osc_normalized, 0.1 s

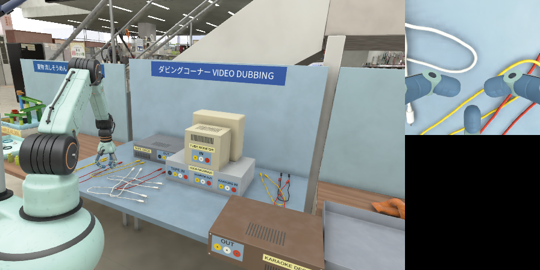R 437 276 57, 0 -1 -100, 3 100 -1, 28, tips 0 -22 133, 19 11 132, -19 11 133. Base. Camera -428 -682 622, 87 41 -29, 43 -90 4

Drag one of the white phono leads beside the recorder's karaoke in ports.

[0.003, 0.012, -0.034, 0.000, 0.000, 0.009, 0.61, 0.000, 0.000, 0.000, 0.000, 0.000, 0.000, 0.000, 0.000, 0.000, 0.000, 0.000, 0.000]
